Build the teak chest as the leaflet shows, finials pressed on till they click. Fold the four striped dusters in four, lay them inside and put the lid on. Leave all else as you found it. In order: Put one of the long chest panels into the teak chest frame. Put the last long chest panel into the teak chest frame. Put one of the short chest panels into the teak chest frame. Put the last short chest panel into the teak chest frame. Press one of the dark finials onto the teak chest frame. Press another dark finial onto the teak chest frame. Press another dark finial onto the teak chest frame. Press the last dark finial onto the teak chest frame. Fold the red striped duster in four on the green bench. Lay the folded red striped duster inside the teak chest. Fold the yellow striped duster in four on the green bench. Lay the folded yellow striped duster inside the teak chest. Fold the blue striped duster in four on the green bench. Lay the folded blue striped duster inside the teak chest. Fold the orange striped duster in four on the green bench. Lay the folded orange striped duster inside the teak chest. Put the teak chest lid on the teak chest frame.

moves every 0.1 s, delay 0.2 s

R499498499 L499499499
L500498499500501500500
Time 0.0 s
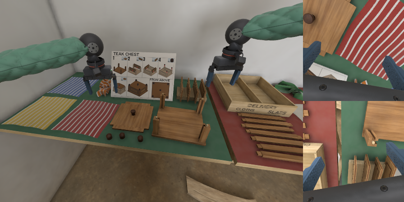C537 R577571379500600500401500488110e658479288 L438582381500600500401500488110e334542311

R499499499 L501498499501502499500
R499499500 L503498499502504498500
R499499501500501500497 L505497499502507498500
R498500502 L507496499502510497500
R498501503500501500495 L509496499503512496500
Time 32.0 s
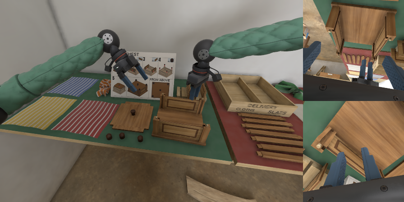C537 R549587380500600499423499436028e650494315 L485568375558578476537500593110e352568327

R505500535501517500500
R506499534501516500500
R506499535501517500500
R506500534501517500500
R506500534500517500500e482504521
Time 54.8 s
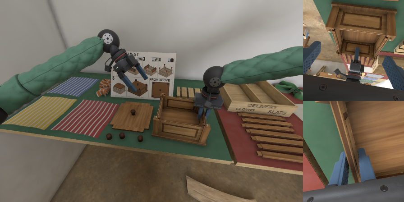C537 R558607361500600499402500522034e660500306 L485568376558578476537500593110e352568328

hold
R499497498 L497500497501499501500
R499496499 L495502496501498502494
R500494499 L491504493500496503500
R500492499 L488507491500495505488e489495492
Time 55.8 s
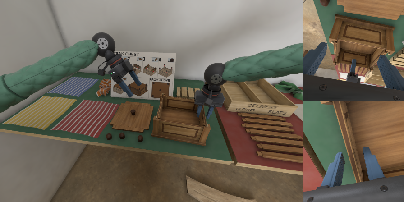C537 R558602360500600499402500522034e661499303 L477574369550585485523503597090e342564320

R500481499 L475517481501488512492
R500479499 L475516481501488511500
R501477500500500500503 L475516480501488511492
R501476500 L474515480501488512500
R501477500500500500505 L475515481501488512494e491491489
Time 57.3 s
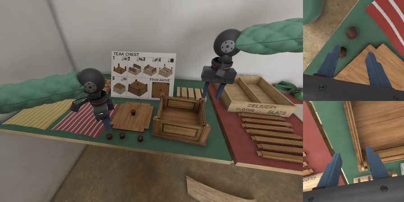C537 R561575362500600500402500522043e664494294 L448604346504600502466500594046e328560304

L498504497
L499500498500500500497
L500499499500500500497
hold
hold
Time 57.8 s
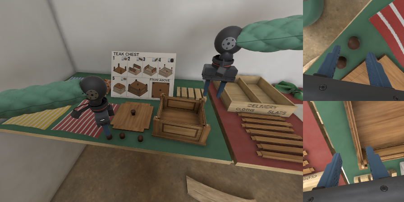C537 R561574362500600499402500522043e664494294 L447608344501600501463500593044e328561304

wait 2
R500498499
R501498500501500500500
R502498500
R503497499
R504496500500501500500
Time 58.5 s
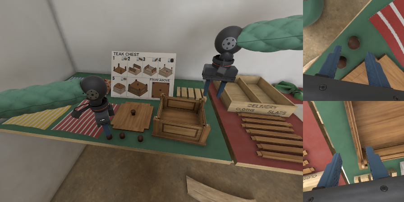C537 R562574363500600500402500522043e665494293 L447608344501600500463500593043e328561304

R506496500e498497500
R507496501501501500500e499497498
R508496501e500498498
R509496501501501500500e501499498
R510495501e501499497
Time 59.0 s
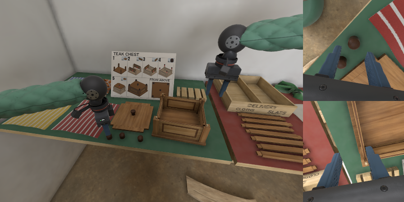C537 R565572363500600501403500523043e666494290 L447608344501600500463500593043e328561304

R511495501501501500500e501499496 L499499499
R512494501e502499495
R513494501501501499500e502499495
R514494501502501499500e502500494
R515494501502501500500e503500492
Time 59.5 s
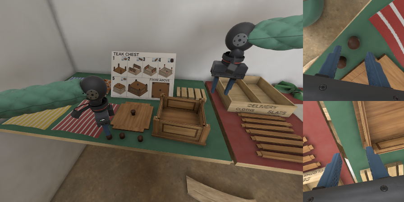C537 R571571365500600502403499525043e669496285 L447608344501600500463500593043e328562304

R516494501501501500500e503500492
R516495501501502500500e503501493
R516495501e504501492
R518494501501501500500e504501491
R519494500501501500500e505503490
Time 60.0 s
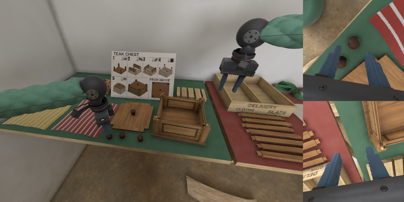C537 R580569366499600505404498527043e673498278 L447608344501600500463500593043e328561304

R519495500502501501500e505504489
R518496500e504502490
R518495500501501500500e504504492
R519496499501501500500e505506491
R519497499501501501500e505506490
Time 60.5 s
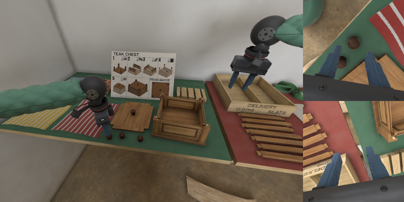C537 R590567367498600507404496528043e678503269 L447608344501600500463500593043e327562304

R519497499501501501500e505506491
R519498499501501501500e505508491
R518499499501500501500e504508493
R517500499501500502500e504509493
R517500499e504508493
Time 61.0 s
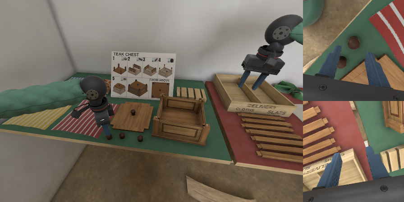C537 R601566367496600509405493530043e682510262 L447608344501600500463500593043e327562304

R517501499501500502500e504510493
R516501499501499502500e504511494
R515502499501499502500e504512495
R514503499e504513497
R512504499500499501500
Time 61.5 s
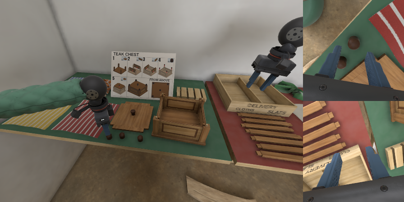C537 R610568367491599510405489529043e685519256 L447608344501600500463500593043e327562304

R511504500500498502500e504517500
R510505500501497502500e504521501
R509505501501497502500e504523503
R507505501501497502500e504525504
R505507502500497502500e504530508
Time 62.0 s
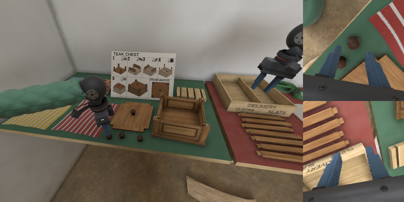C537 R617571368487599511404485525043e687526253 L447608344501600500463500593043e327562304

R504507503500497502500e503532511
R502506504501496502500e502531512
R500506505501495502500e502530512
R499506505501495502500e501530514
R498506506501496501500e501532516
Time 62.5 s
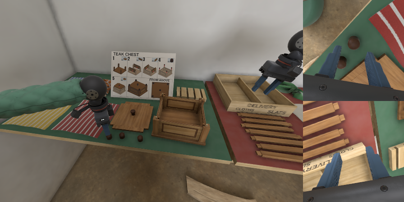C537 R619575371482598511404480519043e689536255 L447608344501600500463500593043e327562304

R497504507501495501500e499528517
R495505507500495501500
R494506507500495501500
R493503508501494501500
R492502509501494501500e496520520 Le502501503
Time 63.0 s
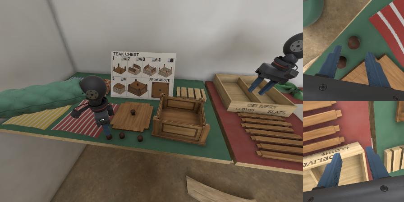C537 R618579375478597510403477510043e689547261 L447608344501600500463500593043e327561304

R491502509501494500500e496517520 Le502501503
R490501509501494500500e496516521
R489501509501493500500e496516522
R488500510501493500500e494513524
R489499510501494500500e494510522
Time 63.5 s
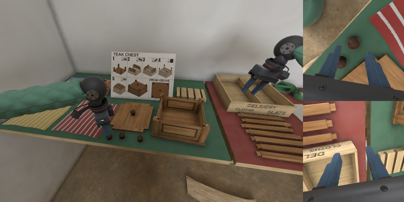C537 R613581381476597508403476498043e687554269 L447608344501600500463500593043e327562304

R488499510501494499500e494509522
R488498510502493499500e493506523
R487497510502493499500e492505524
R487495509501494498500e492503524
R487495509501494498500e492502523
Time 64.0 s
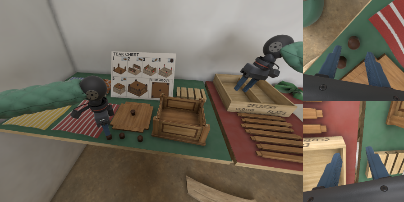C537 R608581386476597508404477487043e685556276 L447608344501600500463500593043e327562304

R488495509501494498500e492502522
R488495509501494498500e493500520
R488493508502494498500e492499520
R488492508502494498500e492498520
R489493508501495498500e491496521
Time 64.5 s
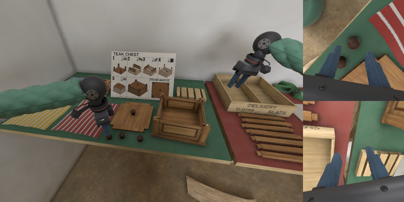C537 R601579392479597506405481474043e681556288 L447608344501600500463500593043e327562304

R490493508501495498500e492495519
R489492507501495497500e491495520
R490492506501495497500e492495518
R490491506502495498500e492495517
R491491506502496497500e493494516
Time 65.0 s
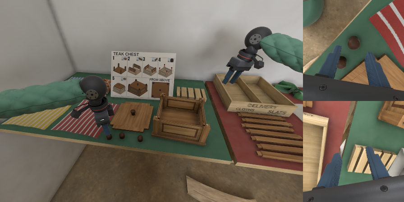C537 R596576397482598506408486464043e678552295 L447608344501600500463500593043e327562304

R492492505501496497500e492493516 Le502502502
R492492505501496497500e491493516
R493492505501496498500e492494514
R494491504501496498500e493493513 Le501498502
R494491503501497497500e493492512
